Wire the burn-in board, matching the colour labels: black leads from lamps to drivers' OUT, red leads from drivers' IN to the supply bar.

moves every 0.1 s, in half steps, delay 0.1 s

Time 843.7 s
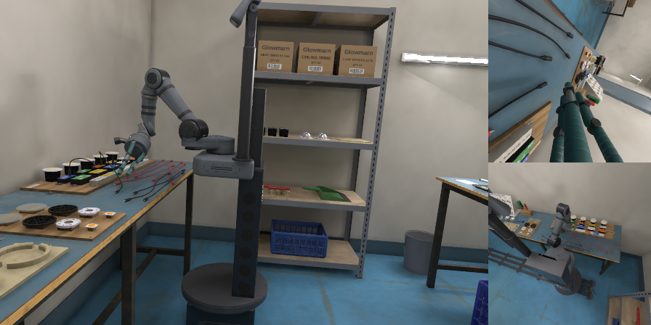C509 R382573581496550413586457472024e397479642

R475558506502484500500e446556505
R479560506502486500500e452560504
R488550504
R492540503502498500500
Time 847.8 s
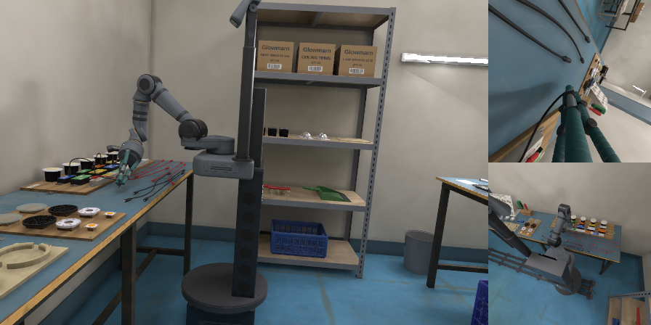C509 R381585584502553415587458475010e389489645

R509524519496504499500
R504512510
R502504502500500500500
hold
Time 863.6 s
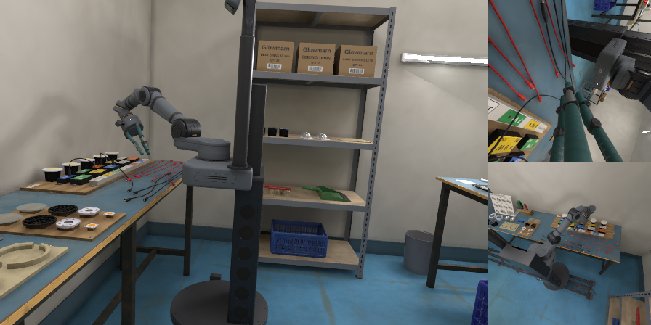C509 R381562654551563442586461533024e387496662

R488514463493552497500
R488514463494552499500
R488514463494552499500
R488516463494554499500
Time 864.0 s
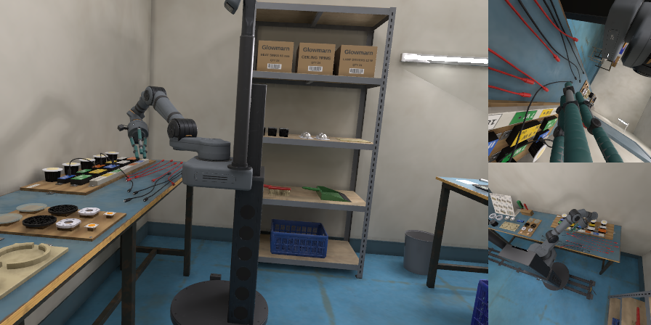C509 R379566645525558423591460499024e394495662

R488516465494554499500
R490514465492552499500
R490514465492550501500
R491512469494546501500
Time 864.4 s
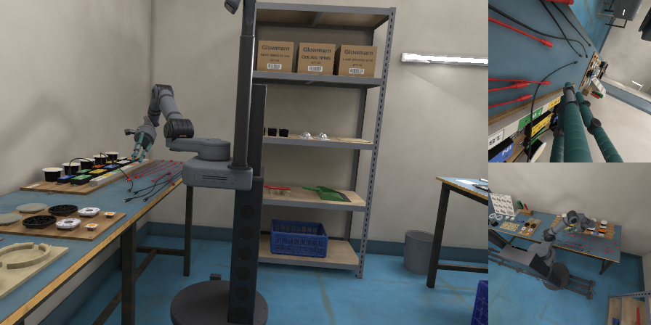C509 R376569637492553415584457466024e404492659

R494510477496538501500
R495508485498526500500
R496504488498518500500
R497502494
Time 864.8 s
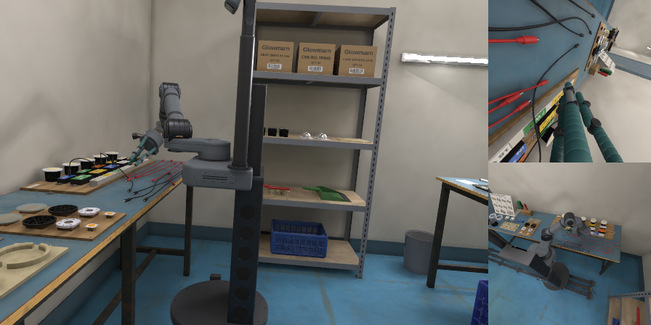C509 R375571632470550419573457447024e411490656

hold
hold
hold
R493524497506494499500
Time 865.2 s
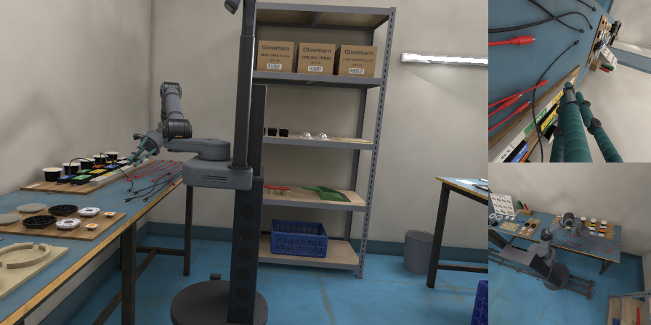C509 R374572632468550419571456445024e411490656

R485548494512488496500
R483560493512488496500
R485560494510490496500
R491548497508494499500
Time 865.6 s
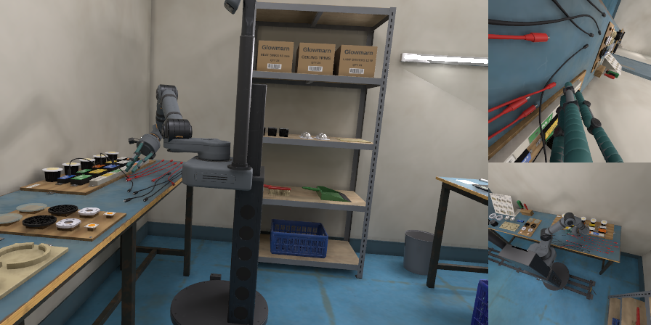C509 R372582631476556421575458448024e404496656

R496536499
R498526500502500500500
R500516500
R498514500
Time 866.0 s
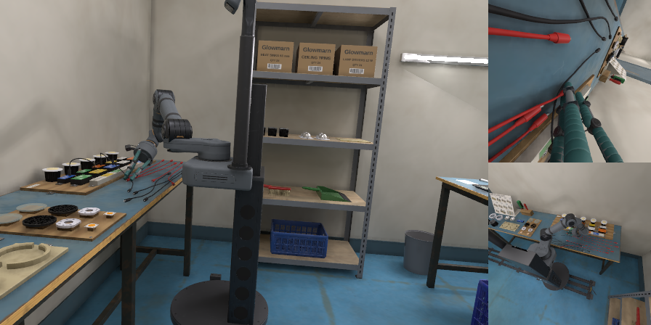C509 R371588630478557421575458449023e403500657

hold
hold
hold
hold
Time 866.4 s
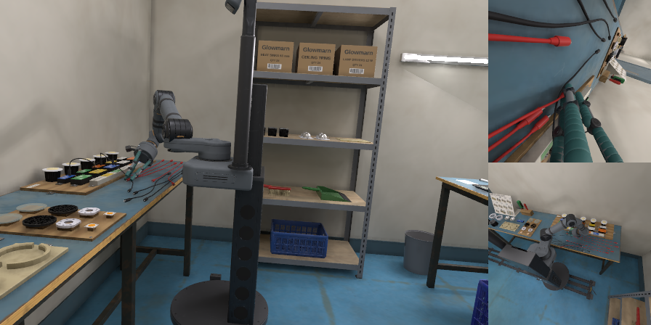C509 R371589630479557421575458449023e403500657

hold
hold
hold
hold
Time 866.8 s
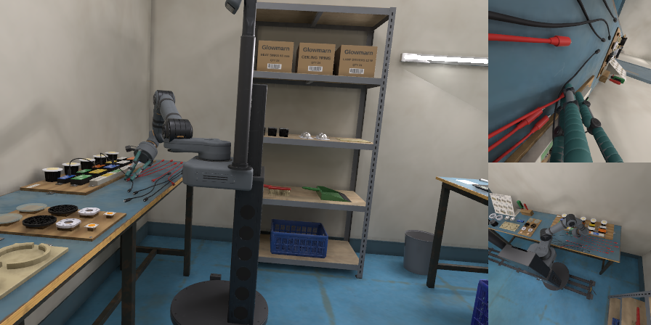C509 R371589630479557421575457449023e403500657

R494510501505500503476
hold
hold
hold
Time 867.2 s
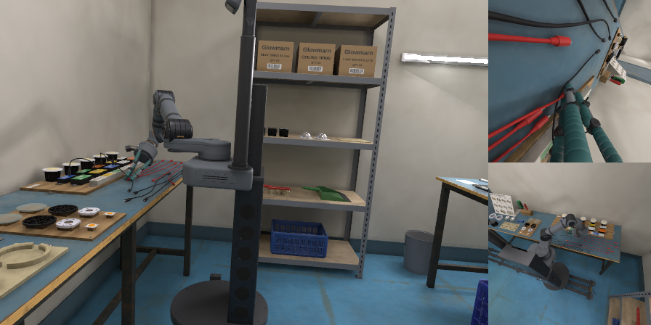C509 R371589630479558421575458449016e403500657

hold
hold
R498502502501498504500
R515486504499494504500
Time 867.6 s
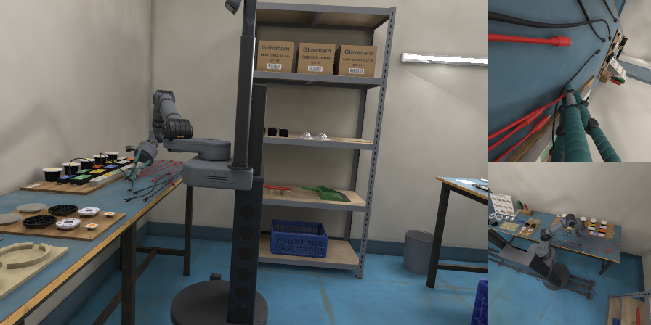C509 R372589630479558421575458450014e403500657

R535476504494488503500
R558486507490480502500
R562506506488478502500
R545518505490484502500
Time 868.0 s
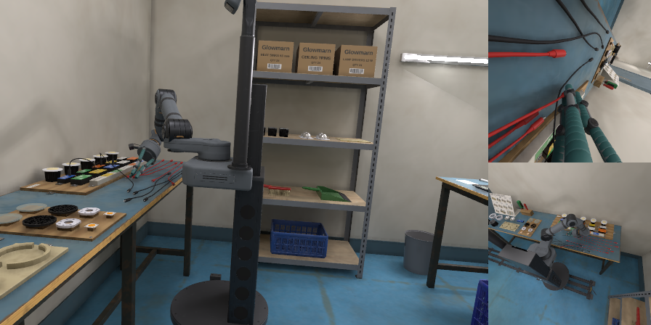C509 R381586631487554417581458460014e405500662

R527518502494490499500
R512510502
R502504500
hold
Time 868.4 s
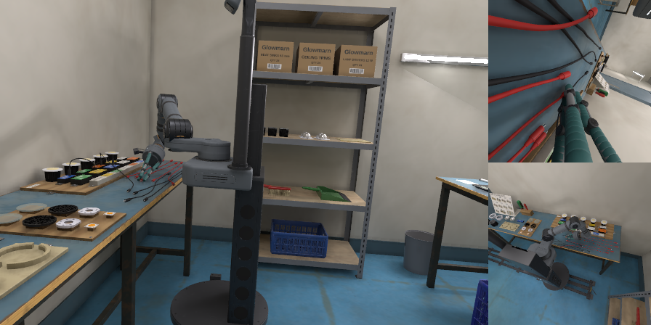C509 R386589632492550414584456467014e405503665

R500500500
hold
hold
R500500502
hold
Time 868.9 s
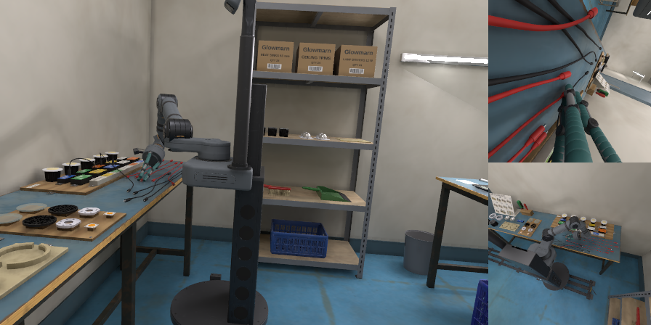C509 R386589632492550414584456467014e405503665

hold
hold
R500500500500500500510
hold
hold
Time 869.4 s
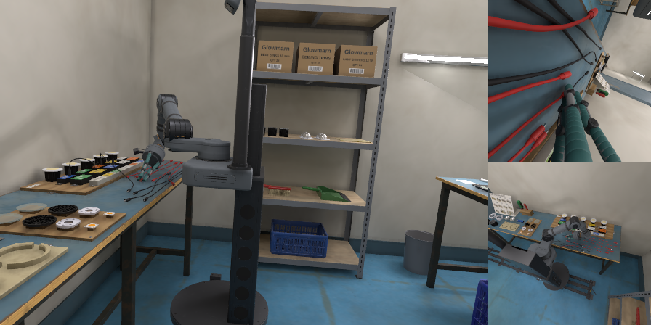C509 R386589632492550414584456467018e405503665

hold
R501496492
R504480473500498500500
R508464448500494500500
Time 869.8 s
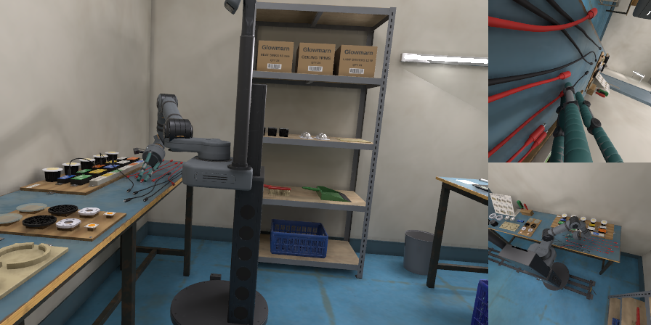C509 R386588631492550414584456467024e405501663

R511452419500490500500
R512448399500488500500
R514454388500488500500
R517464392498488500500
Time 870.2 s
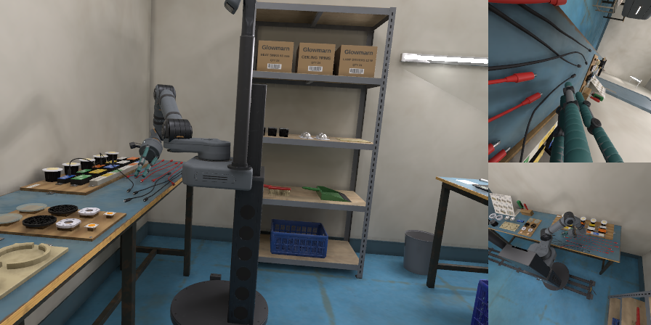C509 R388578612498551414586457473024e404488647

R513472405498490500500
R510480425498492498500
R508486448498494498500
R505490467498496500500
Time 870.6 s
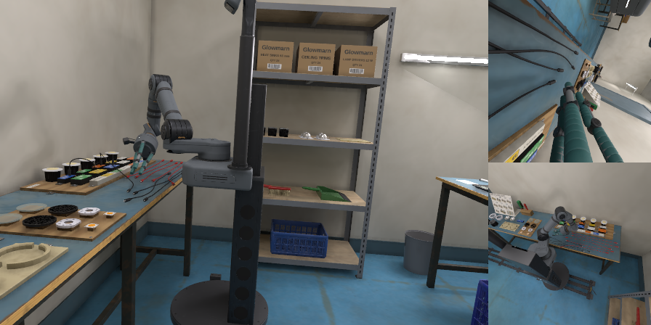C509 R391573594503551414587457478024e403483636

R502494486
hold
hold
hold
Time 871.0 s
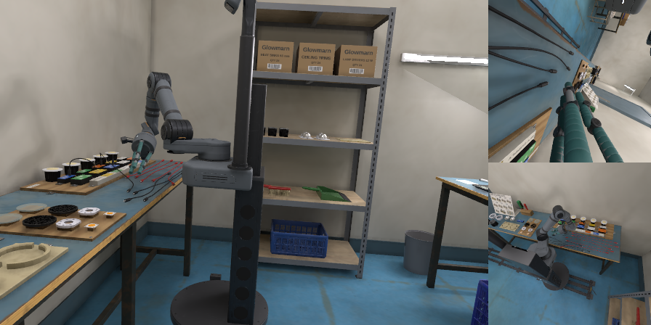C509 R391571590505550413588457480024e403482633

R490524500
R482550499
R478560500e472548517
R482560501502500500500e476550512
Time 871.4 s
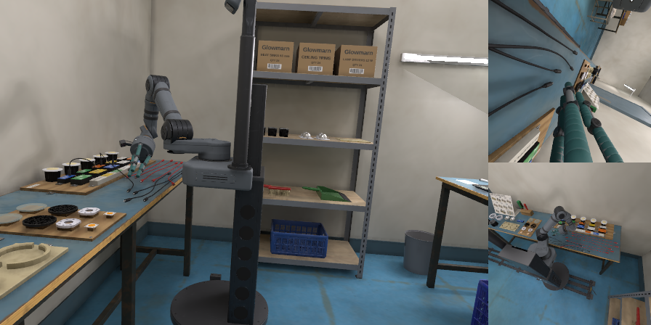C509 R389578590505549413588456480024e398489636

R490550500
R494538501
R496526501
R498518500
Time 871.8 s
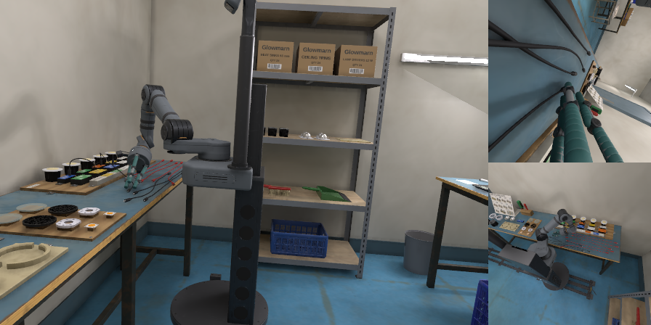C509 R387589590505550413588456480024e395497638

hold
R500510500
hold
hold
R500510500502500502490
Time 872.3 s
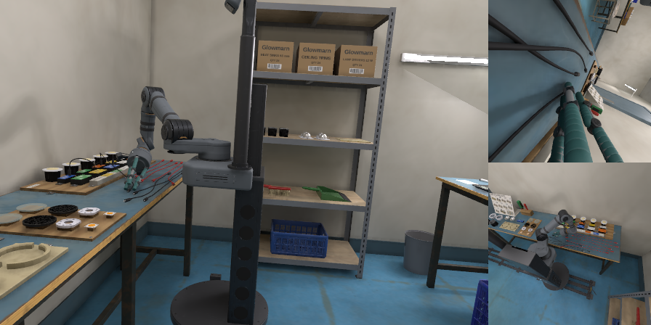C509 R386589590505549413588456480024e395497639

R500510500502500502490
R500510500504500499490
R498508498504500499490
R496504499502500502486
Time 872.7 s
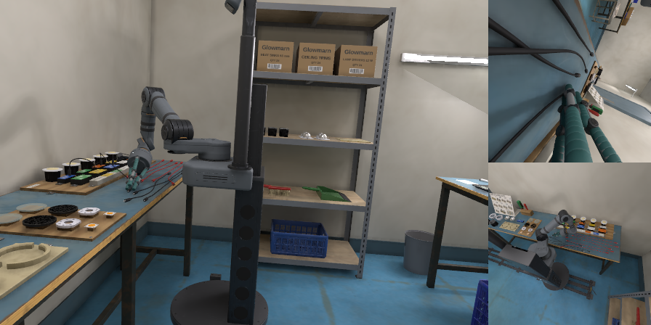C509 R387590590505550413588456480012e395498639

hold
hold
hold
R499490504504498499500
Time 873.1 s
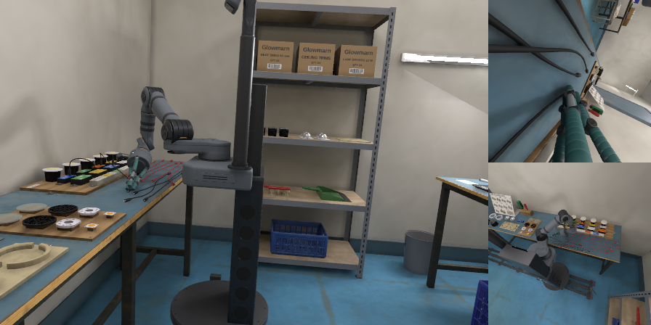C509 R387590590505550414588457480010e395497639

R496468515508496501500
R496442535514490502500
R496426563523482502500
R492426588527476504500
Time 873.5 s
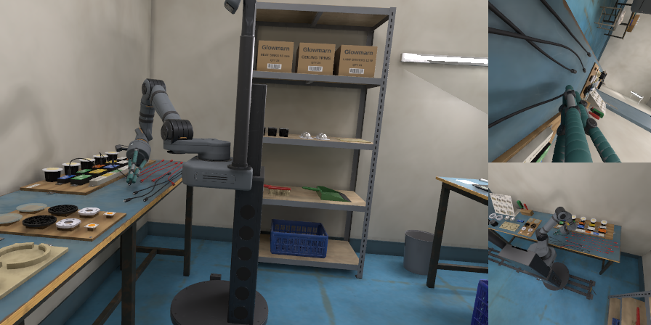C509 R386579598510561421590460481010e398485632

R489436603529472505500
R488450611530470507500
R489458619530470509500
R489462619530470511500
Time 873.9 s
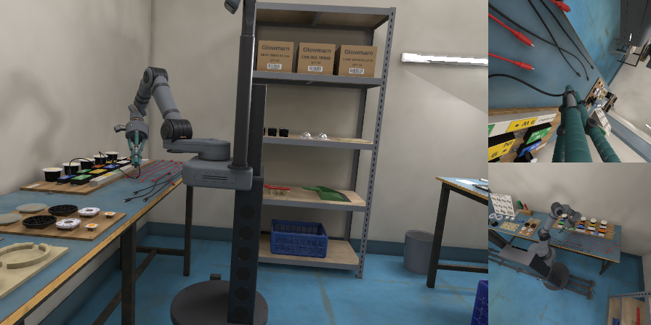C509 R383567622521578441595469493010e400476630

R488462622529468514500
R486464622529468516500
R484470622529468516500
R480472623527468518500
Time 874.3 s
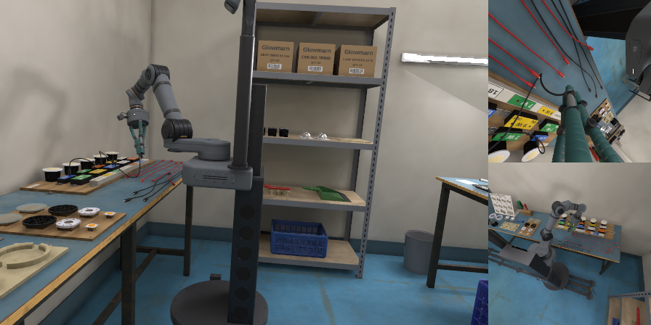C509 R381560645523589462597478508010e401474632

R476476626528468520500
R474480624526470522500e506506525
R471480622524470524500e507508529
R470482625523468527500
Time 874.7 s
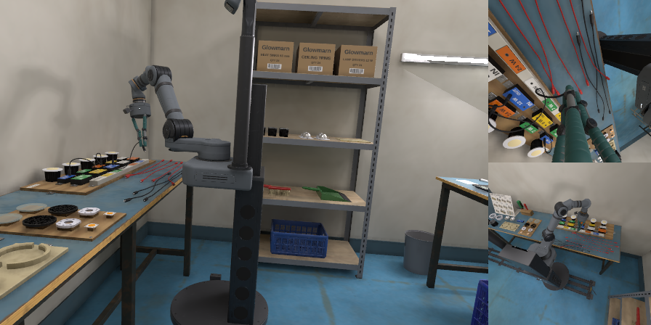C509 R375554675514598487595491531009e402475640

R468486625521468527500
R464490624521470529500
R457492621519470531500
R452496617517470532500
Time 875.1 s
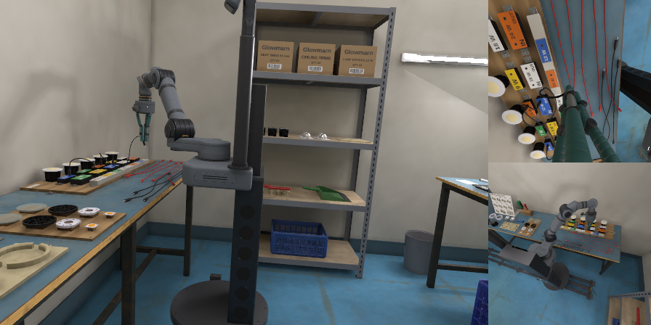C509 R367551702494600502585504552009e405478652

R446500616515470532500
R442508615513468532500
R442514613511468533500
R441528609510470535500
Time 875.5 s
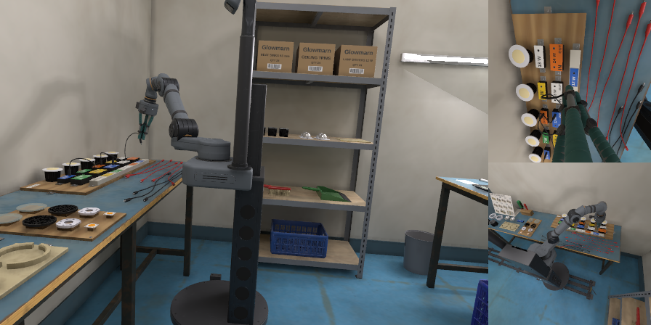C509 R355552726472596507569515571009e406488671

R442548601508472535500
R450562581505478530500
R464570555504484522500
R475562532502490514500
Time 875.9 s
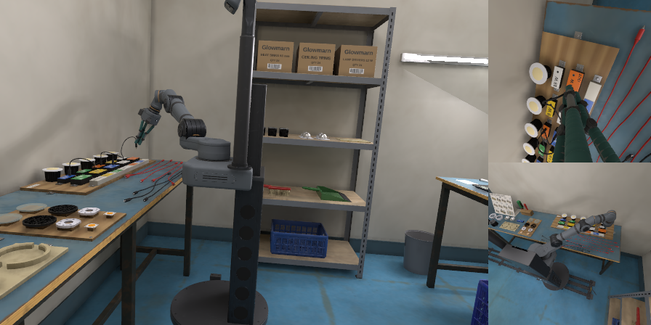C509 R345565743453588504551524582009e409508690

R483546519502494510500
R492530511
hold
R500504500
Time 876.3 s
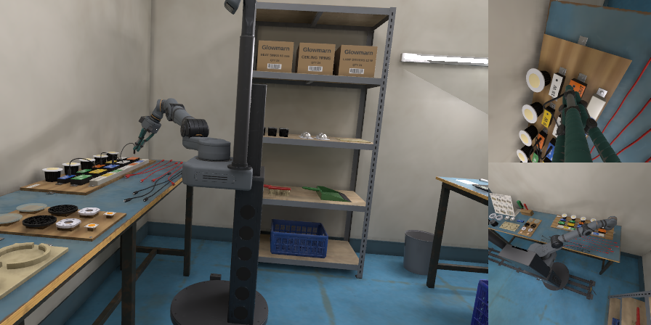C509 R343572746449586503548526584009e410514693

hold
hold
R500500500
hold
R502506498
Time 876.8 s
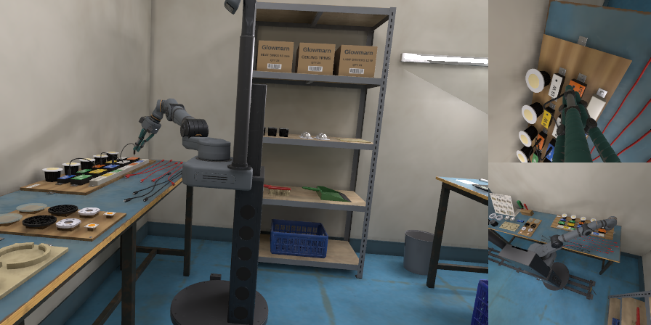C509 R343572746449586503548526584009e410514693

R503512493502500498500e489494484
R499512494e490502486
R496510499
R497510507
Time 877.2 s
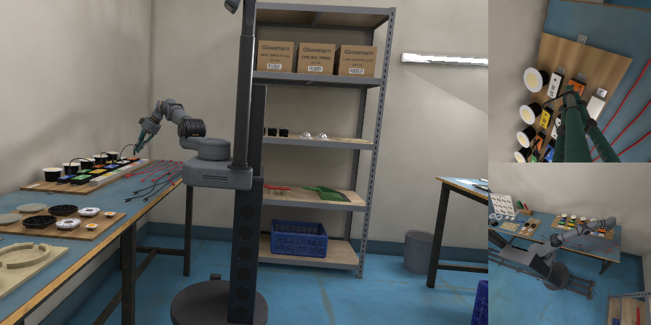C509 R343574745450586504548525584009e408515691

R495510507
R496510503
R500510498
hold
